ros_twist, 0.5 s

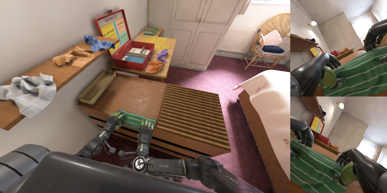R 346 83 706, 74 15 -66, 67 -6 74, 41, tips 15 19 124, 21 75 126, 4 75 126, -12 75 122, -28 77 109. L 360 224 707, 71 -30 -64, -66 7 -75, 40, tips 15 -20 124, 21 -74 126, 4 -74 125, -12 -75 122, -28 -77 109. Base. Head 12 50. Camera 94 18 1309, 63 13 -77, 21 -98 0

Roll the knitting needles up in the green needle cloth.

right_twist: {linear: {x: 0.012, y: -0.001, z: -0.013}, angular: {x: -0.01, y: -0.18, z: 0.00}}
right_gripper: {position: 0.050}
right_thumb: {thumb_x: 0.000, thumb_y: -0.006, thumb_z: 0.000}
right_index: {index_x: 0.000, index_y: 0.008, index_z: 0.000}
right_middle: {middle_x: 0.000, middle_y: 0.007, middle_z: 0.000}
right_ring: {ring_x: 0.000, ring_y: 0.006, ring_z: 0.000}
right_little: {little_x: 0.000, little_y: 0.007, little_z: 0.000}
left_twist: {linear: {x: 0.011, y: -0.001, z: -0.011}, angular: {x: -0.02, y: -0.24, z: 0.00}}
left_gripper: {position: 0.048}
left_thumb: {thumb_x: 0.000, thumb_y: 0.006, thumb_z: 0.000}
left_index: {index_x: 0.000, index_y: -0.006, index_z: 0.000}
left_middle: {middle_x: 0.000, middle_y: -0.003, middle_z: 0.000}
left_ring: {ring_x: 0.000, ring_y: -0.003, ring_z: 0.000}
left_little: {little_x: 0.000, little_y: -0.003, little_z: 0.000}
cmd_vel: {linear: {x: 0.000, y: 0.000}, angular: {z: 0.000}}
head: {pan: 0.00, tilt: 0.00}
